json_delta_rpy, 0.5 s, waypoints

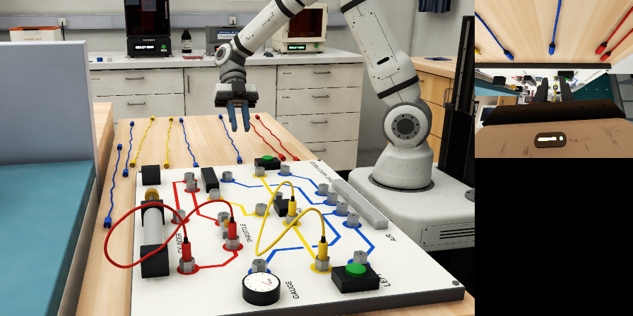R 468 -103 96, 1 72 -69, -100 -6 -7, 22. Base. Camera 701 1074 402, -18 -93 -31, -98 19 0

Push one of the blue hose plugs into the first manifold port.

{"arm": {"position": {"x": 4.4, "y": -34.0, "z": -35.0}, "rotation": {"roll": 3.4, "pitch": 4.2, "yaw": -3.7}}, "base": {"forward": 0.1, "left": 0.0, "turn_left": 0.0}}
